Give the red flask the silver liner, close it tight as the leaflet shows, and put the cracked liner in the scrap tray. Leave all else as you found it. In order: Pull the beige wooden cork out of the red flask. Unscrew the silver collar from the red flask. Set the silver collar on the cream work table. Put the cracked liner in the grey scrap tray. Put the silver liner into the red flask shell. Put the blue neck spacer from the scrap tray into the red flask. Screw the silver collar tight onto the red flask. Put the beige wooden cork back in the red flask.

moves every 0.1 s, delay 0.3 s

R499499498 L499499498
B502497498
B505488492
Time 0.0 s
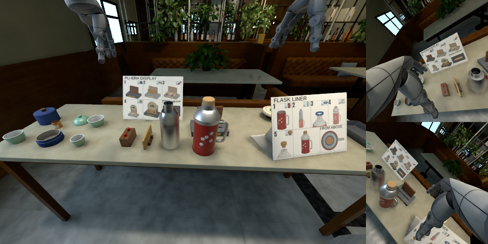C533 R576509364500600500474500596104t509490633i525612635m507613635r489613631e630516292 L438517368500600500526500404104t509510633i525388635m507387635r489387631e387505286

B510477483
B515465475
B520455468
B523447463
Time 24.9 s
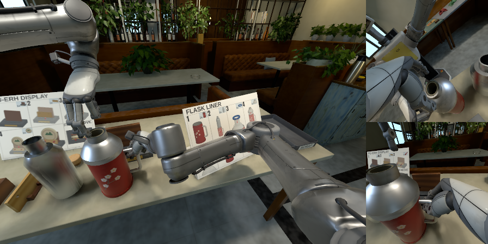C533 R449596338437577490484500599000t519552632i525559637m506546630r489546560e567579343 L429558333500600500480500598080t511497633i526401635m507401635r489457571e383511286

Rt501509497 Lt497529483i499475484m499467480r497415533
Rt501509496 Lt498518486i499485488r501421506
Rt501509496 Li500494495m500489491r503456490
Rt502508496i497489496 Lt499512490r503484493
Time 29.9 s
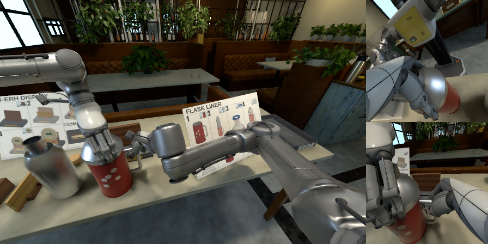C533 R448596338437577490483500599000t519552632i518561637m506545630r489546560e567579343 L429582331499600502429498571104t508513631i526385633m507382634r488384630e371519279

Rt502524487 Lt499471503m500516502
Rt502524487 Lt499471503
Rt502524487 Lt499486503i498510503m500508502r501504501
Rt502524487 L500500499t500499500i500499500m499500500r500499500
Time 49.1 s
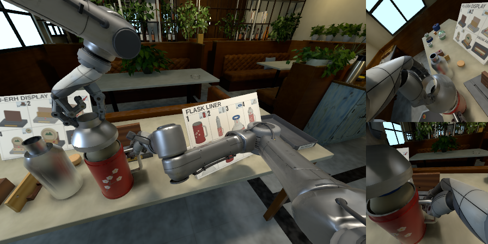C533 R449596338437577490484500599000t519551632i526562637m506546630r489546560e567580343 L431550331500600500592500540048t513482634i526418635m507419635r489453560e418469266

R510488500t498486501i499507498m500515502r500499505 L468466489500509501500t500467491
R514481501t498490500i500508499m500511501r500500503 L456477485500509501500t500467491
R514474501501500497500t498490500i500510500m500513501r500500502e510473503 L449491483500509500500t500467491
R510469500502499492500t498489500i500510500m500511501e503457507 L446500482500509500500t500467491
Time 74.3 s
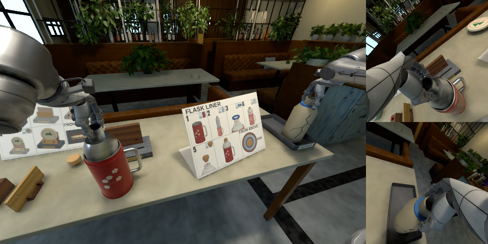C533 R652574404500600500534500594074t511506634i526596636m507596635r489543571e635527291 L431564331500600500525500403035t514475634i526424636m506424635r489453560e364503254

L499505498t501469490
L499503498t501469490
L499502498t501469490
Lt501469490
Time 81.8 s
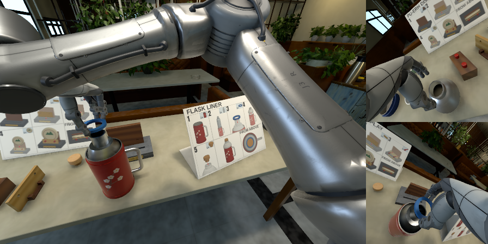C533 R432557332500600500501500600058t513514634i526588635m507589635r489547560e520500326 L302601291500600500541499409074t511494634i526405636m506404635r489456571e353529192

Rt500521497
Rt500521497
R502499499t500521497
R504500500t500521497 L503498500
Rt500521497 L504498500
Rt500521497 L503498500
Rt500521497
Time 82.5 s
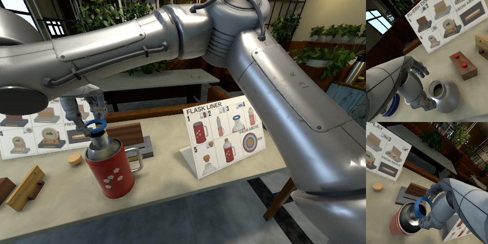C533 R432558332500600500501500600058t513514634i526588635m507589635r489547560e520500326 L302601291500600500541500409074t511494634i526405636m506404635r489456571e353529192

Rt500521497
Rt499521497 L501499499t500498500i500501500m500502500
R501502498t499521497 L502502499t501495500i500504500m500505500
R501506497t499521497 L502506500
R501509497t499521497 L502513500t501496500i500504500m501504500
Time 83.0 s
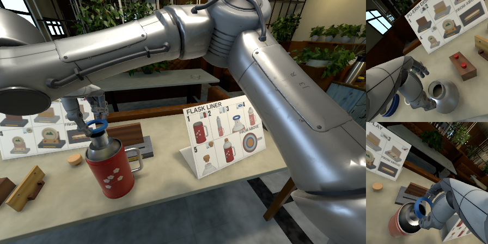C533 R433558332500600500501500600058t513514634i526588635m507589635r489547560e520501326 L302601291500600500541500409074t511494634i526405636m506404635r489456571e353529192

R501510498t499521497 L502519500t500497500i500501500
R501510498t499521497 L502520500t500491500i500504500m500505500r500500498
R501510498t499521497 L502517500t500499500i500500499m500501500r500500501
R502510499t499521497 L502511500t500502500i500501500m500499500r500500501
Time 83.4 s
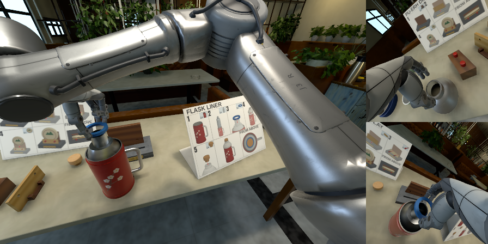C533 R432561331500600500501500600058t513514634i526588635m507589635r489547560e520502327 L302606291500600499541499409063t512489634i525409636m507410635r489456571e352529193

R502511499t499521497 L502507499i500499500
R501513499t499521497
R501514499t499521497
R501512499t499521497
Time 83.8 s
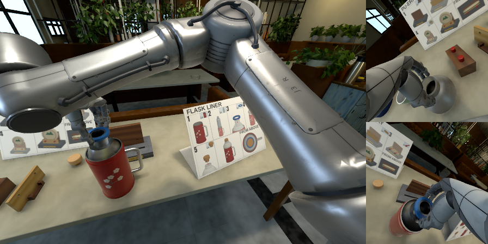C533 R433565331500600500502500600058t513514634i526588635m507589635r489547560e519504328 L303612291500600499541499409060t512487634i526410635m507411635r489456571e352529195

R502509499t499521497
R502506499t499521497
R502504499t499521497
Rt499521497
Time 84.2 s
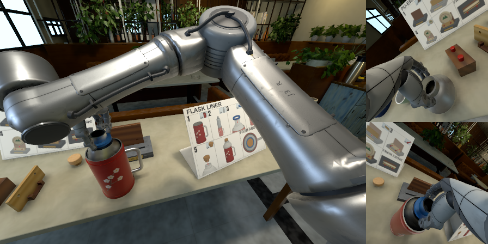C533 R432571331500600500501500600058t513514634i526588635m507589635r489547560e518507329 L303613291500600500541499409062t512488634i526410635m507410635r489456571e351529195

Rt499521497
Rt499521497
Rt499521497
Rt499516498i499493500m500491499 Lt500498500i500502500m500502500
Rt500505500i500498500m500497500 Lt501495500i500505500m500505500
Rt500499500i500501500m500501500 Li500505500
Lt501496500i500505500m500505500
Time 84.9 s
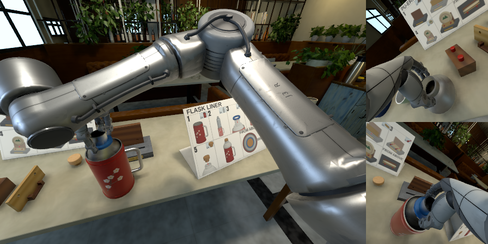C533 R432573331500600500501500600058t513514634i526588635m507589635r489547560e518508329 L303613291500600500541500409062t512488634i526410635m507410635r489456571e351529195

R501500500i500501500m500501500 Lt500501500i500505500m500505500
Rt500499500 Li500501500m500501500
Rt500497500i500503500m500503500 Lt501488499i500504500m500504499r500500499
R502499499t499493500i500506500m500506500r500499503 Lt502473495i499509498m500509497r500500497
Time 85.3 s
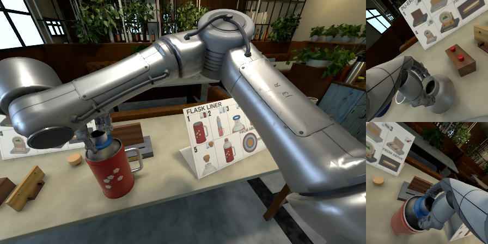C533 R432573331500600500501500600062t512512634i526590635m507590636r489547560e518508330 L303613291500600500541500409053t513484634i526415635m507415635r489456571e351529195

Rt499494500i500505500m500505500r500497506 Lt503465491i498515497m499514496
Rt500497500r500497507 Lt503468492i498516497m499515496r500500497
Rr500498507 Lt503467491i498519496m499517495r500500497
R501498499 L501495500t503468491r500500497
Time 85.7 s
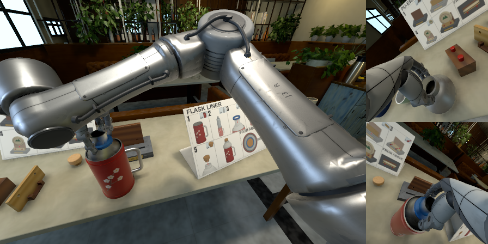C533 R432573331500600500501500600068t512509634i526593635m507593636r489547561e518508330 L303613291500600500541499409049t513482634i526417636m507417635r489456570e351529195

Rr500500503 L501489499500498500500t503467491m500517495r500500497
L502480499500496500500t502467491r500499497
R502498499 L503472500500493501500t502467491r500499497
R502497499 L506462501500491501500t502467491r500499497
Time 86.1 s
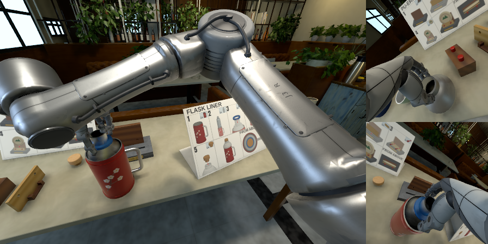C533 R432573331500600500501500600074t511506634i526596635m507596636r489543570e518508330 L303613291500600500541499409048t513481634i526417635m506417635r489456566e351529195

R502496499 L509454502500488500500t502467491i498518497
R502494499 L515449503500487500500t502467491r500499498
R501491499e499494496 L521447505500486500500t502467491
R501484499 L528449508500485500500t502467491r499498499
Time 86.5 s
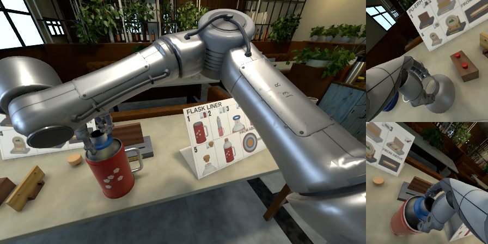C533 R432572331500600500501500600074t511506634i526596635m507596636r489543571e518508329 L303602291500600500549500413048t513481634i526417635m506417635r489455562e353529192

R502477499 L534453510500485500500t502467491
R504474500500499502500 L540459512500485500500t502467491
R507477501500499505500 L545464513499485499500t502467491
R516488503500498509500 L549469514499485499500t502467491
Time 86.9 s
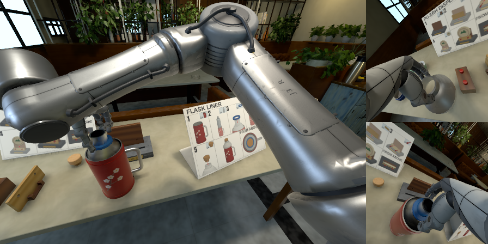C533 R432569331500600500501500600074t511506634i526596635m507596636r489543571e519505328 L311582294500600500566500425048t513481634i526417636m506418635r489454560e354528188

R525502505499497512500 L551474515499485500500t502467491
R531512506499496515500 L554479516499485500500t502467491
R533518507498496517500 L556482517499486500500t502467491
R533521506498496518500 L555484516499486499500t502467491e498484544
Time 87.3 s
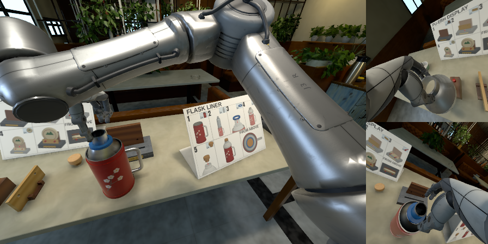C533 R435560332494600500500500600074t511506634i526596635m507596636r489543571e526502329 L328567299500600501581500441048t513481634i526417636m506418635r488453560e353526194

R533522506498496518500 L555485516499485499500t502467491e502479548
R532523505499496517500 L555484516499485499500t501467491e506475551
R531523506498496517500 L556485516499485500500t501467491i498518496
R528522505498496516500 L556485516499485500500t501467491
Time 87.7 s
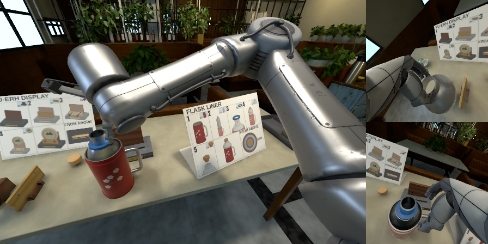C533 R446567335471596497494501600074t511506634i526596635m507596636r489543571e548512338 L349559305500600501592501460048t513481634i526417636m506418635r488453560e351521208

R525520505499496515500e549542500 L556486516499485499500t501467491e521469555
R520517503499497512500 L556485516499486499500t501467491e530460550
R515514502499498510500 L555485515498485500500t501467491e540452545
R509511501499499507500 L555484514499485500500t501467491e549448541
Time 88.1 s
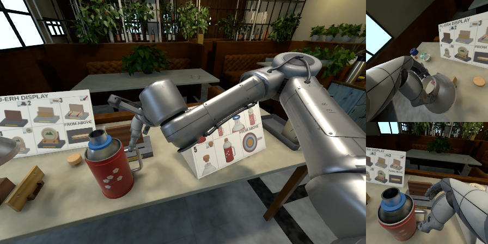C533 R457575337449586493488501599074t511506634i526596635m507596636r489543571e571529343 L370553312500600501598501481048t513481634i526417635m506418635r488453560e354511228

R504507500 L555484515499485500500t501467491e557448535
R501503499500500502500 L554484515500485499500t501467491e564450531
R500501499 L553485514500485499500t501467491e570454526
L551485514500486500500t501467491e573459522
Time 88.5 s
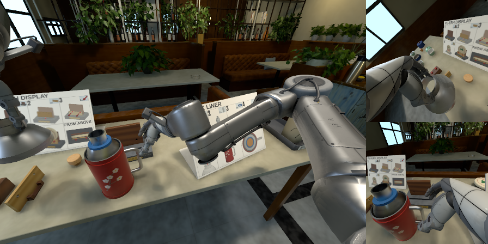C533 R463581338438578490484500599074t511506634i526596635m507596636r489543571e583541341 L392548319500600500600500502048t513481634i526417635m506418635r488453560e369493246

L547487513500487500500t501467491e568471521
L541491511500489500500t501467491e552485521
L535496509500491500500t501467491
L526502507500493500500t501467491
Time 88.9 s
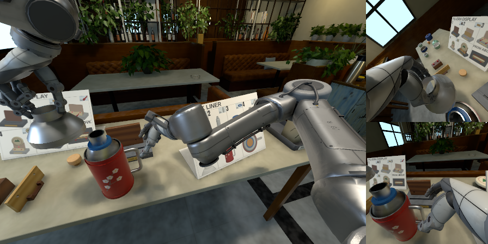C533 R463582338436577490484500599074t511506634i526596635m507596636r489543571e584543341 L414542326500600500597500524048t513481634i526417635m506418635r488453560e396474256

L518507505500494499500t501467491m500516495
L510508502500496499500t501467491
L504506499t501467491
L500503498501499500500t501467491
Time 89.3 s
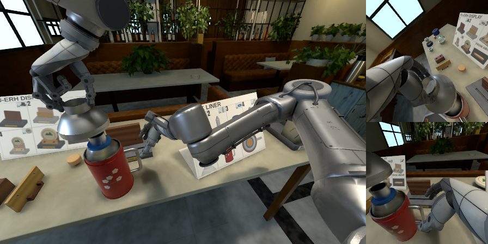C533 R463583338436577490484500599074t511506634i526596635m507596636r489543571e584543341 L429540330499600500593501537048t513481634i526417635m506418635r488453560e414469264

Lt501467491
Lt500467491
Lt500467491
Lt500467491
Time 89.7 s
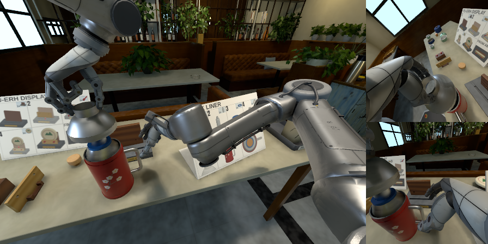C533 R463583338436577490484500599074t511506634i526596635m507596636r489543571e584543341 L432543331500600500591500541048t513481634i526417635m507418635r488453560e416470266

Lt500467491
R499499498 L499499498t500467491
R498500498 L498500498t500467491m500516496
Lt500467491
Lt500467491
Lt500467491
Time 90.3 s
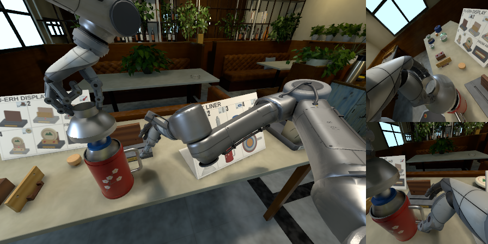C533 R462583338436577490484500599074t511506634i526596635m507596636r489543571e584543341 L432543331500600500591500541048t513481634i526417635m507418635r488453560e416470266

R500499499 Lt500467491
R498500500500499500500t500502500i500497500m500497500 L500501498t500467491
R496502502500498500500t501506500i500493500m500493500 L500505498t500467491
R492506505500497500500t501509500i500490500m500490500 L500512498t500467491
R487511508500496500500t502510500i500489500m500489500 L500521499t500467491i497518496
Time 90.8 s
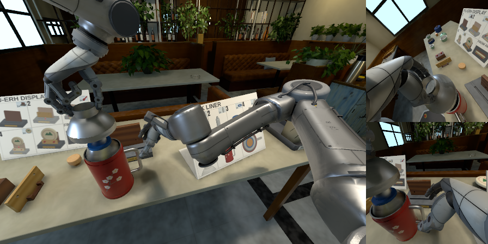C533 R462583338436577490484500599074t511506634i526596635m507596636r489543571e583543342 L431544331500600500591500541048t513481634i526417635m507418635r488453560e415470266

R483516506500494500500t502510500i500489500m500489500 L500525499t500467491
R482519501500494500500t502510500i500490500m500489499 L500525499t500467491
R483518497500494500500t502509500i500490500m500490499 L500519498t500467491
R485517495501495500500t502509500i500495500m500494500 L500512497t500467491
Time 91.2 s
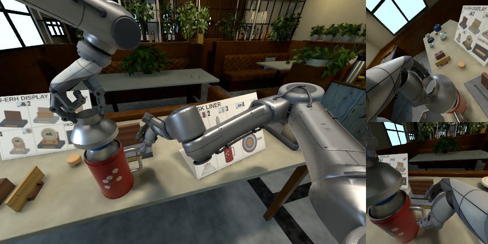C533 R458586341437577486479500598052t513516634i526584636m507584636r489543571e582546343 L432550331500600500591500541048t513481634i526417635m507418635r488453560e415471268

R489513495501496501500t500503500i500495500m500496500 L500505498t500467491
R493509496500497501500t501503500 Lt500467491
R496504497e498502502 Lt500467491
Rt501509498i499496499m499495499r500500498 Lt500467491
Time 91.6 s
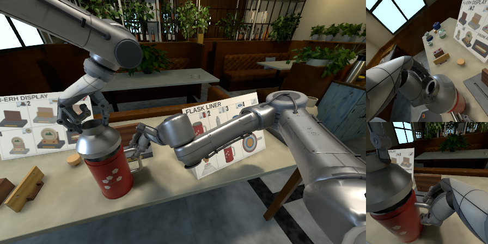C533 R452594340439577482471500596029t515527634i526573636m507573635r489543571e577553344 L432558331500600500591500541048t513481634i526417635m507418635r488453560e415473271

Rt500502500i499500500m500499500r500500501 Lt500467491
Rt500503499i500498499m500498499r501500500 Lt500467491
Rt499497501i500502500m500502500r500500501 Lt500467491
L500500499t500467491
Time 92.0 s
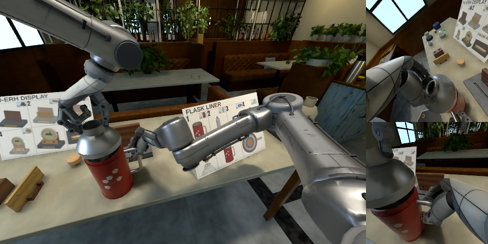C533 R450596339439576480469500595020t516533633i525569635m507569635r489543570e575555345 L432558331500600500591500541048t513481634i526417635m507418635r488453560e415473271

Rm500502501 L500502499t500467491
L500504498t499467491
L500505498t499467491
L500505499t499467491
L500504499t499467491
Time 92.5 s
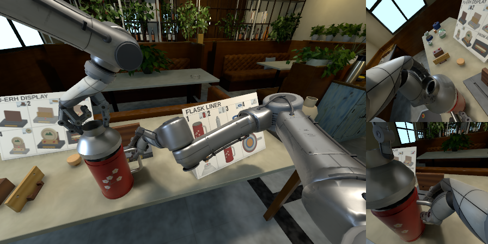C533 R450596339439576480469500595024t515530634i525571635m507571635r489543571e575555345 L432559331500600500591500541048t513481634i526417635m507418635r488453560e415474271

L500504499t499467491
L500505498t499467491
L500505498t499467491
L500505499t499467491
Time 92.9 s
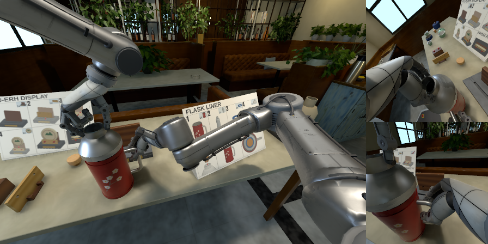C533 R450596339439576480469500595024t515530634i525571635m507571635r489543571e575555345 L432561331500600500591500541048t513481634i526417635m507418635r488453560e415474272

L500504499t499467491
L500504499t499467491
L500504498t499467491
L500504498t499467491
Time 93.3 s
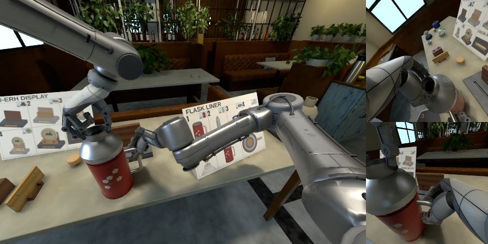C533 R450596339439576480469500595024t515530634i525571635m507571635r489543571e575555345 L432564331500600500591500541048t513481634i526417635m507418635r488453560e415475273

L500503499t499467491
Lt499467491
L500499499t499467491
Lt499467491
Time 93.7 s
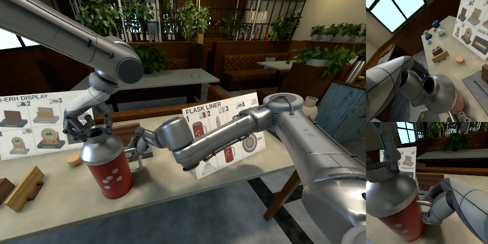C533 R450596339439576480469500595024t515530634i525571635m507571635r489543571e575555345 L432565331500600500591500541048t513481634i526417635m507418635r488453560e415475274

Lt499467491
Lt499467491
Lt498467491
Lt498467491
Rt500502500m500499500 Lt498467491
Rt501505500i500497500m500495500 L500500498500507500500t498467491
Rt501505500m500495500 L500500498500517500500t498467491
Rt501505500i500496500m500495500 L500500498500528500500t498467491
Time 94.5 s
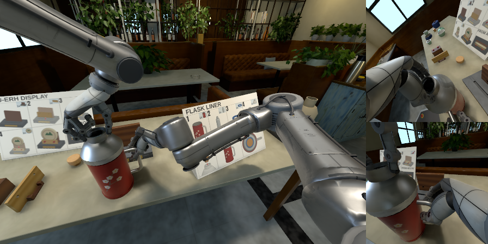C533 R450596339439576480469500595024t515530634i525571635m507571635r489543571e575555345 L432565331500600500591500541048t513481634i526417635m507418635r488453560e415475274

Rt501504500i500496500m500495500 L500500498500538499500t498467491
Rt501504500i500496500m500495500 L500500498500547499500t498467491
Rt501504500i500496500m500495500 L499501498500553500500t498467491m501517495
Rt501504500i500496500m500495500 L500501498501556500500t498467491e450512473
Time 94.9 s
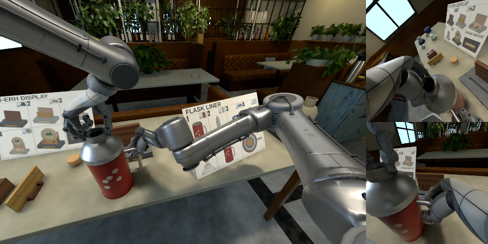C533 R450596339439576480469500595015t516536634i525567635m507566635r489543571e575555345 L432565331500600500598500521048t513481634i525417635m507418635r488453560e411475271

Rt501504500i500496500m500495500 L500500497501557499500t498467491m500516495
Rt501504500i500496500m500495500 L500500497500557499500t498467491
Rt501504500i500496500 L499501498500557499500t498467491e443533468
Rt500499500i500495500 L499501498500557499500t498467491
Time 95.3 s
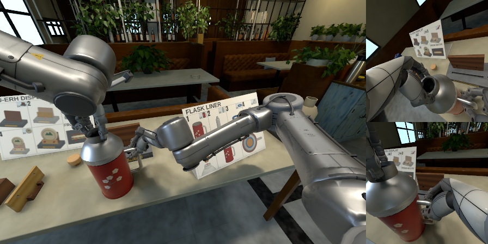C533 R450596339439576480469500595004t517541634i525562635m507559636r489543571e575555345 L432565331499600499587500451048t513481634i525417635m508418635r488453560e395477262

Rt500503499i500499500m500498499 L499500498501556499500t498467491
Rt501512496i499497498m499495497r500500499 L498500498501554499500t498467491e468527475
Rt503523491i498492496m499490494r500500497 L498500499500551499500t498467491
Rt504531485i497488494m499486492 L499500499500549499500t498467491
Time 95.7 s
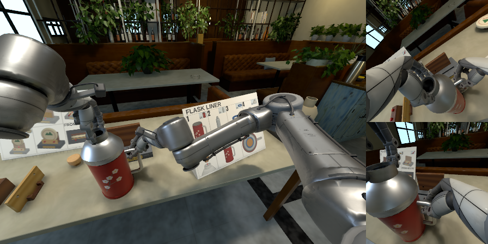C533 R450596339439576480469500595000t517542635i525557635m507555636r489543571e575555345 L432565331499600499525499403048t513481634i526417635m507418635r488453560e373489249

Rt502521490i498491496m499491495r500500497 L500501500500548499500t498467491e485526507
Rt502521490i498490496m499492495r500500497 L500501500499548499500t497467491e483538521
Rt503526487i497486494m500490494r500500497 L499500499499551499500t497467491
Rt503526487r500501497 L500500499499555499500t497468491
